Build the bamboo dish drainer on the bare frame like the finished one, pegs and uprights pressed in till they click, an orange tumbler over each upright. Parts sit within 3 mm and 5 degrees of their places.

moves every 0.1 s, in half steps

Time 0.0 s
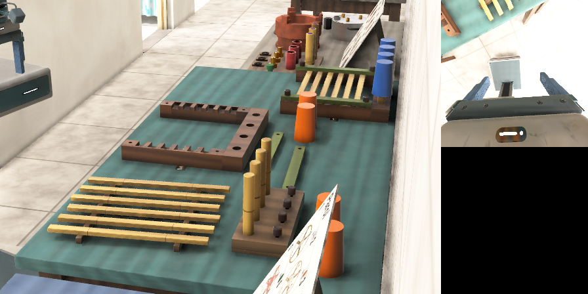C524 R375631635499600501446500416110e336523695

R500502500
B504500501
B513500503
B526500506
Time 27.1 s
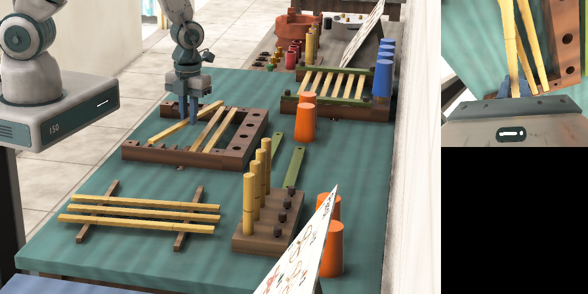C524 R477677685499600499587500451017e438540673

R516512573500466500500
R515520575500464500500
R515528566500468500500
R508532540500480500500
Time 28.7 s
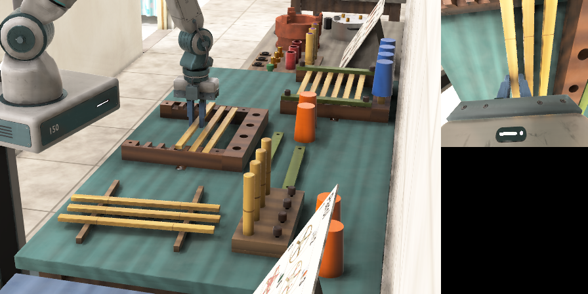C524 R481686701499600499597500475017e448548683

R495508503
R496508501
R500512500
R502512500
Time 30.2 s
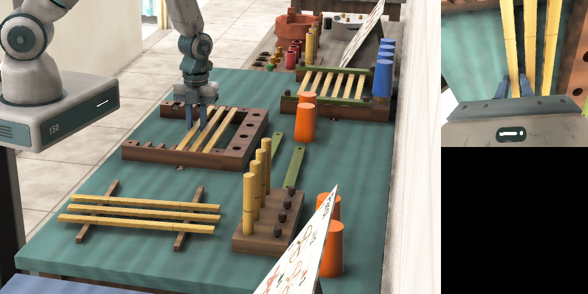C524 R481688701499600499597500475024e449550683

R500488500
R500462500
R496450481500508500500
R488460447500522500500
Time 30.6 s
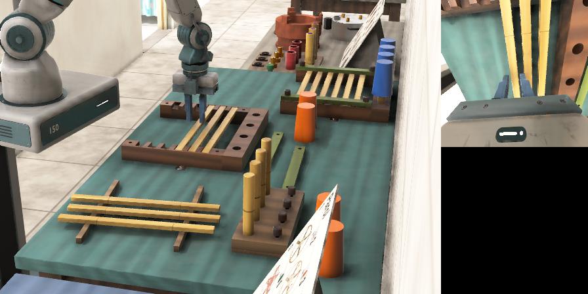C524 R481680698500600499595500470024e444545681

R483476423500532500500
R480488416500536500500
R480494416500536500512
R480496416500536500500
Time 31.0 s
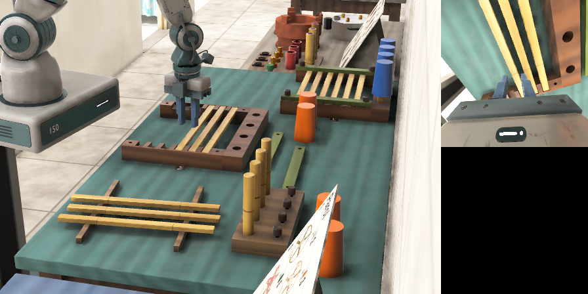C524 R476677680500600499584500446036e438540672

R481498414500534500500
R481500414500534502500
R483502415500536502500
R482502417500536500500
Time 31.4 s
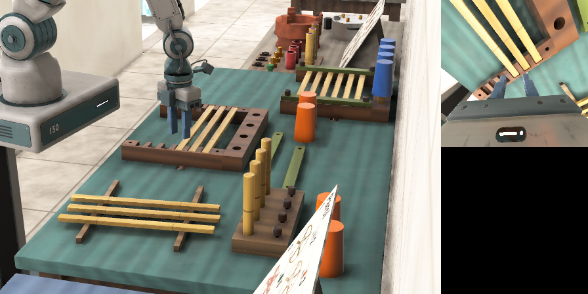C524 R471677662499600500567501426036e434539663

R480502416500536500500
R480504416498536500500
R480504416498536500500
R480504416500536500500
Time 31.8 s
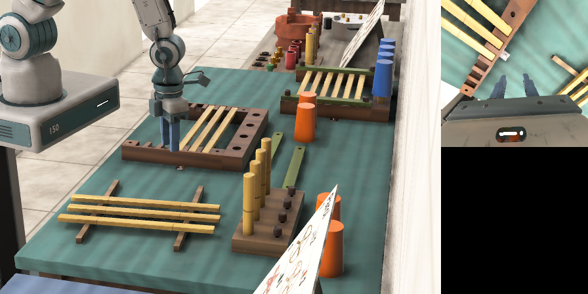C524 R467677644499600499544500410036e431539655

R481506414500534500500
R481508414500534500500
R482508417500536500500
R483508415500536500500
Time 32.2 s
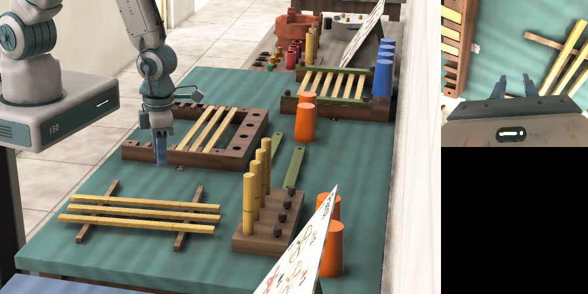C524 R462678625499600500518500402036e428541646

R480510416500536500500
R480512416498536500500
R480518416498534500500
R482528417500534500500
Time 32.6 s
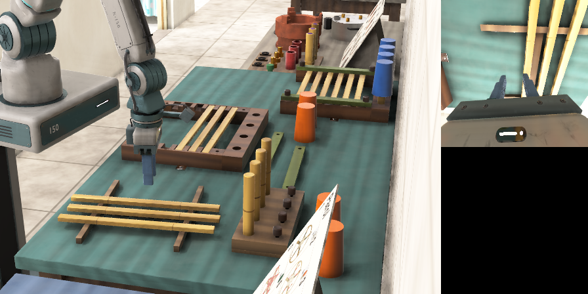C524 R458680609499600500495500400036e426545636

R484532438500526500500
R491532472500512500500
R499522496
R502512500
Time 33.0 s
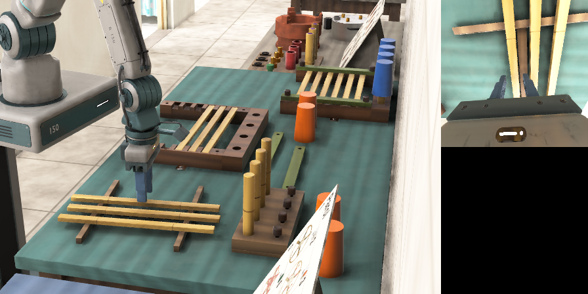C524 R456686601499600501483500401036e427550630

hold
hold
hold
hold
R500518500
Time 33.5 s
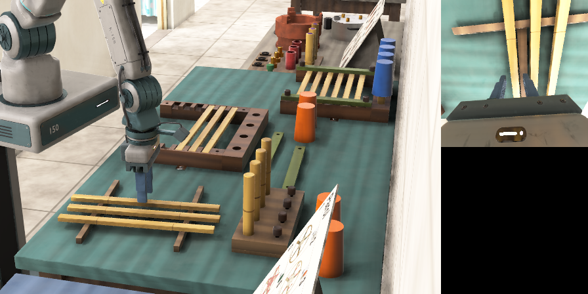C524 R456687601499600500483500401036e428550630

R500534500
R500532500
R500516500
R498506500
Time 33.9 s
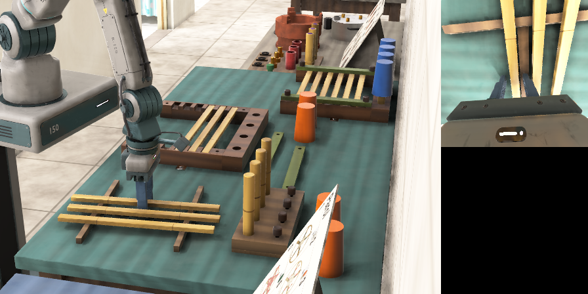C524 R456692601499600500483500401036e430554628

hold
hold
R500502500500500500464
hold
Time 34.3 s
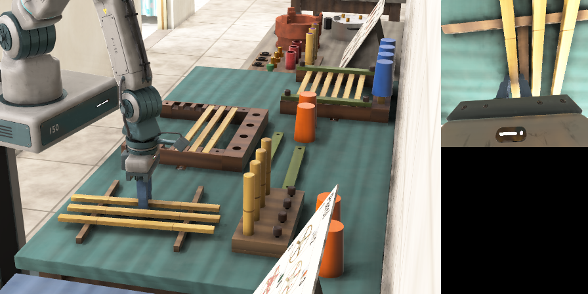C524 R456692601499600500483500401017e430554627

hold
hold
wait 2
R500458500
R501420506500498500500
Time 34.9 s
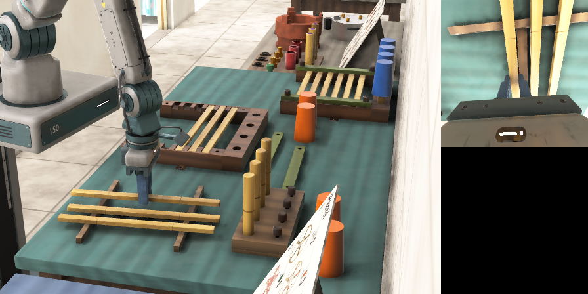C524 R456686601499600500484500401017e428552629

R505426536500486500500
R509458567500474502500
R514480582500466502500
R513490586500464500500
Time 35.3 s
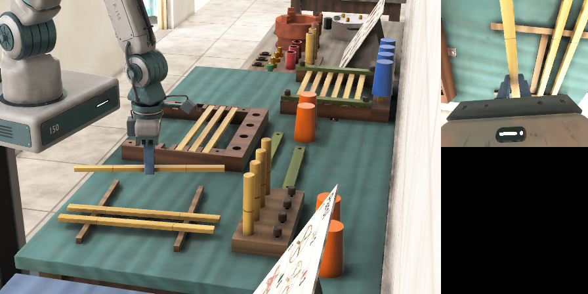C524 R458677616499600499504500400017e425542640

R511494586500464500500
R513496586500464500500
R513498586502464500500
R511498586502466500500
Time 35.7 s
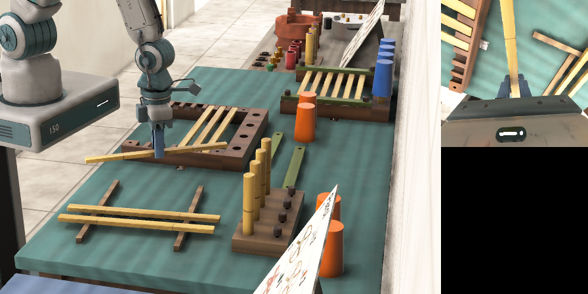C524 R461676632499600499527500404017e426539649

R511500586500466500500
R513500586500464500500
R513502586502464500500
R511502584502464500500
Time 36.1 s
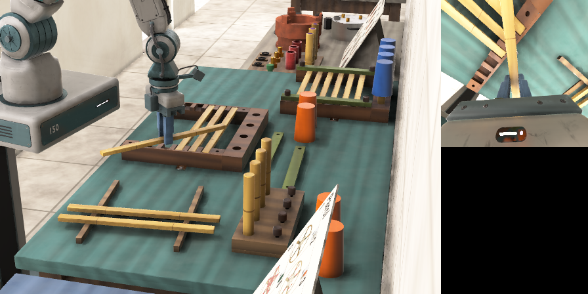C524 R465675653499600500555500416017e429537657

R511502586500464500500
R511504586500464500500
R511506586500466500500
R511506584500466500500
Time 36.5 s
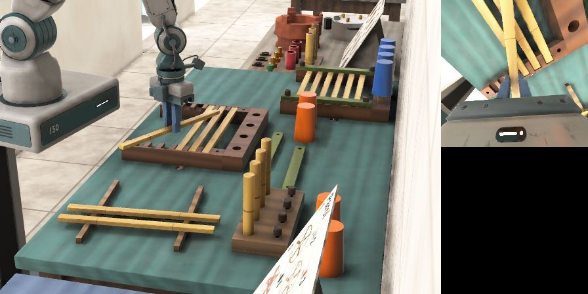C524 R468676671499600499575500434017e432537667

R513506586502464498500
R513508586502464498500
R511510586500464500500e516508550
R511512586500464500500
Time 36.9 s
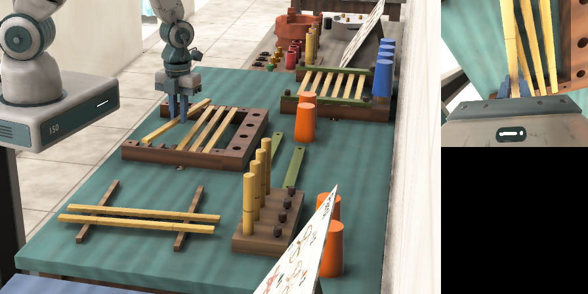C524 R471677690499600499590500457017e436539676

R511520584500466500500
R511528576500470500500
R506530548500480500500
R503528517
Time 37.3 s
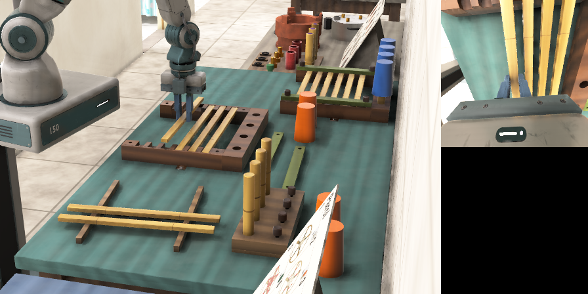C524 R473683703499600498597500475017e442543685

R498518498
hold
hold
R500500500
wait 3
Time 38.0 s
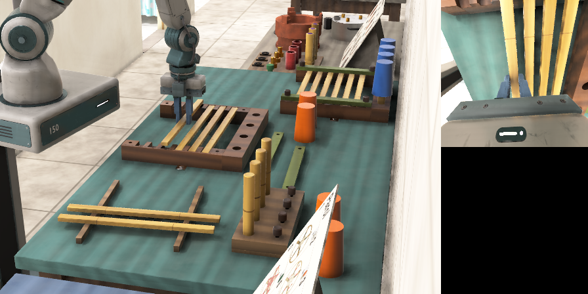C524 R473684703500600499597500474017e443545686

R502508498
R502514498500498500500
R498512500
R496506501
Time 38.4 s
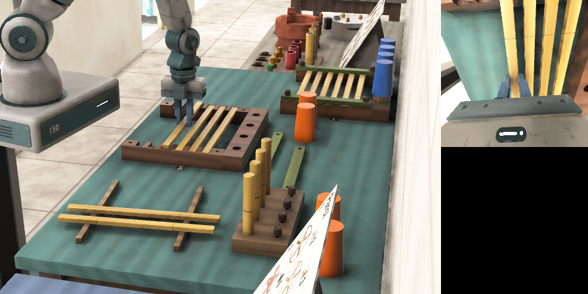C524 R473686702500600499597500475017e445546686

R498508502
R500512500
R502512500
R500510498
